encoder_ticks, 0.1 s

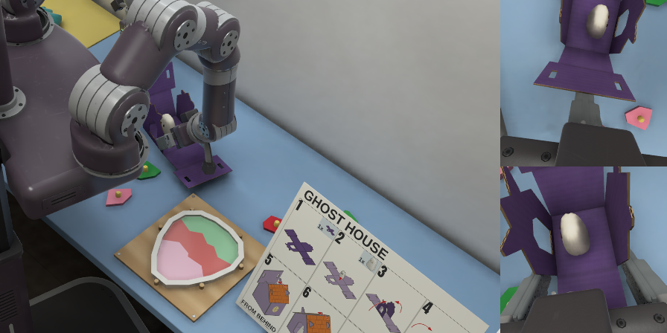R joints -18 51 63 62 -75 -39 5, 358 49 40, 2 64 -77, 100 -2 1, 91. L joints 15 35 41 99 58 16 -163, 362 214 125, -1 -25 -97, -100 1 0, 0. Torso joints 853. Base. Camera -377 -1076 1419, 44 52 -74, 82 -56 10
1843,2628,2762,2759,1198,1609,2106,91,2217,2451,2515,3171,2705,2234,195,0,853,0,0,2048

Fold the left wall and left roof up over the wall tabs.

1843,2628,2762,2759,1198,1609,2106,91,2165,2423,2565,3149,2771,2250,183,0,853,0,0,2048
